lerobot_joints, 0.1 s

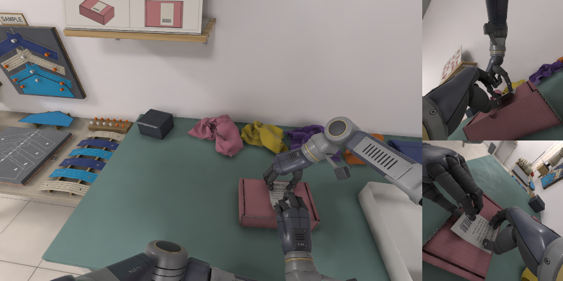R joints 39 78 -91 64 116 -73 -77, 533 -149 880, 0 0 -100, -10 100 0, 36, tips 20 22 124, 24 75 126, 7 71 125, -10 40 66, -21 39 59. L joints -32 38 -72 66 120 100 -83, 452 -159 901, 86 9 -50, -50 -4 -87, 27, tips 15 -23 125, 24 -65 125, 6 -64 125, -10 -41 65, -21 -38 59. Torso joints 553. Base. Head 8 42. Camera 115 11 1422, 74 10 -67, 14 -99 0
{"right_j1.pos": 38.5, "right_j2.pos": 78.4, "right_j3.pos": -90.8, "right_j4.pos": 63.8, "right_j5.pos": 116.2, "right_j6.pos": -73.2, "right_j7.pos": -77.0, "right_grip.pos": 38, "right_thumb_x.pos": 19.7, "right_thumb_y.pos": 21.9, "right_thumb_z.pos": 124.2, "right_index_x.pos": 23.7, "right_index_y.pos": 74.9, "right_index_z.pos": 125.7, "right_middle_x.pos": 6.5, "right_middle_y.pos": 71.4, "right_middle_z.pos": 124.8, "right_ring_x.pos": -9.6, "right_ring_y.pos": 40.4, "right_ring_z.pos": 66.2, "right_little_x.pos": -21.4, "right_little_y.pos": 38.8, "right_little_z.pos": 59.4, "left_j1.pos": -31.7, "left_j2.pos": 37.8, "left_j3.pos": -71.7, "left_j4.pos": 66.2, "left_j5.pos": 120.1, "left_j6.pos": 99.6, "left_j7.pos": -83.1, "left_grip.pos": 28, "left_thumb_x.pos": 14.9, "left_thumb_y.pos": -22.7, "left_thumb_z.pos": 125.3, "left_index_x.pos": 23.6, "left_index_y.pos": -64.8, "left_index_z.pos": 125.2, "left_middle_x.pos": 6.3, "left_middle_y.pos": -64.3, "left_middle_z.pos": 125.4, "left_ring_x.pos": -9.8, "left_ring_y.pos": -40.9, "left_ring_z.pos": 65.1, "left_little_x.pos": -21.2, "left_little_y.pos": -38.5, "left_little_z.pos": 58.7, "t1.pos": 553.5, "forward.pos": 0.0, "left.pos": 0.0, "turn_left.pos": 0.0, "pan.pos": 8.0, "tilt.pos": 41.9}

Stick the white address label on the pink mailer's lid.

{"right_j1.pos": 38.3, "right_j2.pos": 77.4, "right_j3.pos": -91.4, "right_j4.pos": 62.6, "right_j5.pos": 115.5, "right_j6.pos": -72.5, "right_j7.pos": -78.2, "right_grip.pos": 41, "right_thumb_x.pos": 13.7, "right_thumb_y.pos": 21.9, "right_thumb_z.pos": 124.2, "right_index_x.pos": 23.1, "right_index_y.pos": 77.6, "right_index_z.pos": 126.3, "right_middle_x.pos": 6.3, "right_middle_y.pos": 73.2, "right_middle_z.pos": 125.9, "right_ring_x.pos": -9.7, "right_ring_y.pos": 40.5, "right_ring_z.pos": 65.5, "right_little_x.pos": -21.1, "right_little_y.pos": 39.0, "right_little_z.pos": 59.3, "left_j1.pos": -35.3, "left_j2.pos": 36.1, "left_j3.pos": -69.7, "left_j4.pos": 69.9, "left_j5.pos": 117.7, "left_j6.pos": 102.9, "left_j7.pos": -86.6, "left_grip.pos": 20, "left_thumb_x.pos": 14.9, "left_thumb_y.pos": -30.0, "left_thumb_z.pos": 123.0, "left_index_x.pos": 23.9, "left_index_y.pos": -64.1, "left_index_z.pos": 125.3, "left_middle_x.pos": 6.3, "left_middle_y.pos": -64.5, "left_middle_z.pos": 125.4, "left_ring_x.pos": -9.8, "left_ring_y.pos": -39.9, "left_ring_z.pos": 65.8, "left_little_x.pos": -20.9, "left_little_y.pos": -39.5, "left_little_z.pos": 59.5, "t1.pos": 551.8, "forward.pos": -0.2, "left.pos": 0.0, "turn_left.pos": 0.0, "pan.pos": 8.0, "tilt.pos": 41.9}
